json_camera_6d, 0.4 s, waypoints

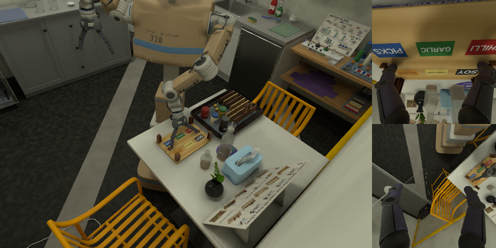R -406 -338 1044, -6 70 71, 98 16 -7, 126, tips 0 -74 146, 0 74 147. L -11 90 1277, 20 89 41, 76 -41 51, 126, tips 0 94 134, 0 -85 140. Base. Camera 1947, 6 -69 -72
{"right": {"position": [-0.406, -0.338, 1.044], "rotation": [0.167, -0.699, 0.695, 0.984, 0.162, -0.073], "gripper": 0.126, "thumb": [0.000, -0.074, 0.146], "index": [0.000, 0.074, 0.147]}, "left": {"position": [-0.011, 0.090, 1.277], "rotation": [-0.617, -0.210, 0.758, 0.760, -0.408, 0.506], "gripper": 0.126, "thumb": [0.000, 0.094, 0.134], "index": [0.000, -0.085, 0.140]}, "base": [0.000, 0.000, 0.000]}

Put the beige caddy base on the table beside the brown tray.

{"right": {"position": [-0.406, -0.338, 1.043], "rotation": [0.167, -0.699, 0.695, 0.984, 0.163, -0.072], "gripper": 0.126, "thumb": [0.000, -0.074, 0.146], "index": [0.000, 0.074, 0.147]}, "left": {"position": [-0.011, 0.090, 1.275], "rotation": [-0.620, -0.208, 0.757, 0.760, -0.398, 0.513], "gripper": 0.116, "thumb": [0.000, 0.074, 0.144], "index": [0.000, -0.057, 0.150]}, "base": [0.000, 0.000, 0.000]}
